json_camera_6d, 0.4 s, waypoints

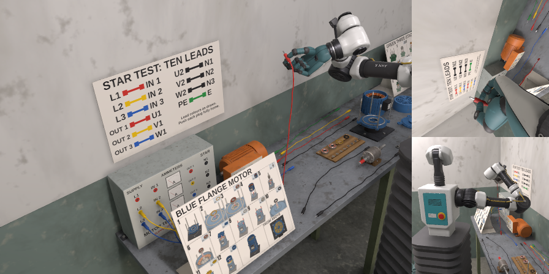R 257 -254 1206, -94 4 -33, -27 49 83, 0, tips 18 38 106, 18 57 107, 7 45 63, -10 43 56, -22 42 51. Base. Camera 1004, -9 -85 -52
{"arm": {"position": [0.257, -0.254, 1.206], "rotation": [-0.192, -0.869, 0.456, -0.268, 0.493, 0.828], "gripper": 0.000, "thumb": [0.018, 0.038, 0.106], "index": [0.018, 0.057, 0.107], "middle": [0.007, 0.045, 0.063], "ring": [-0.010, 0.043, 0.056], "little": [-0.022, 0.042, 0.051]}, "base": [0.000, 0.000, 0.000]}

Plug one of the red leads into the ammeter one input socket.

{"arm": {"position": [0.206, -0.128, 1.245], "rotation": [-0.370, -0.740, 0.561, -0.001, 0.604, 0.797], "gripper": 0.000, "thumb": [0.017, 0.045, 0.103], "index": [0.021, 0.047, 0.100], "middle": [0.007, 0.044, 0.063], "ring": [-0.010, 0.043, 0.056], "little": [-0.021, 0.042, 0.051]}, "base": [0.000, 0.000, 0.000]}
